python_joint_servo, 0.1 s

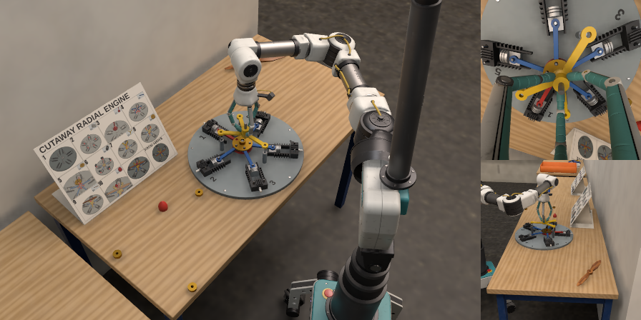R joints 100 76 -81 107 -87 101 152, 466 -364 124, 0 0 -100, 51 86 0, 22, tips 0 -17 199, 15 9 199, -16 9 199. Torso joints 252. Base. Camera 273 819 1346, 12 -64 -76, -99 -17 -1
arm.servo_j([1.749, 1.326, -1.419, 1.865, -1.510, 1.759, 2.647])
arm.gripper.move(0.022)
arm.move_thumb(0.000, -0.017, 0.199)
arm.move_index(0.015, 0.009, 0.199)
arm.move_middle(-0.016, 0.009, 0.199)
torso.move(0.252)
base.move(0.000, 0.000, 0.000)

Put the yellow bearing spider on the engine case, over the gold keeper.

arm.servo_j([1.740, 1.332, -1.422, 1.870, -1.514, 1.747, 2.637])
arm.gripper.move(0.007)
arm.move_thumb(0.000, -0.002, 0.194)
arm.move_index(-0.006, -0.004, 0.191)
arm.move_middle(0.006, -0.003, 0.190)
